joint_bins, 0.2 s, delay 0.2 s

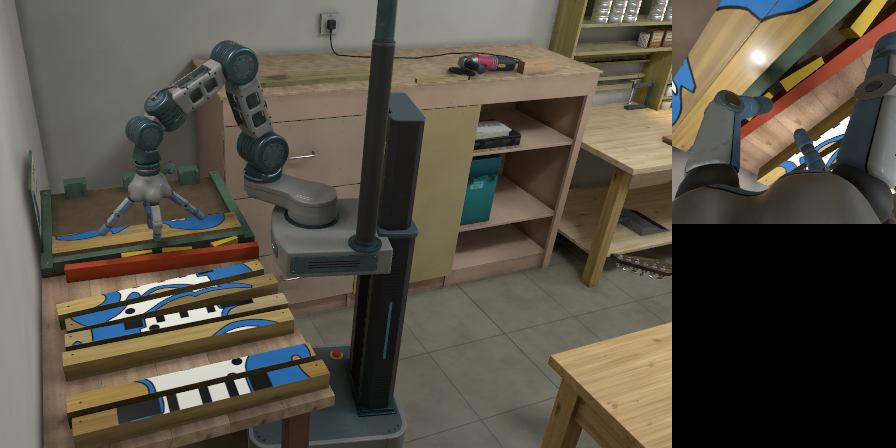R joints 36 -65 11 115 -4 53 -74, 485 80 941, -1 4 -100, -28 96 4, 48, tips 0 -33 158, 124 0 138, 0 34 158, -124 0 138. Torso joints 578. Base. Camera 286 1529 1770, -17 -86 -49, -99 16 6

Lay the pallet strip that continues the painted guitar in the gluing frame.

117 114 144 118 132 123 148 76 128 128 128 128 128 128 128 128 128 128 128 128 129 128 128 128
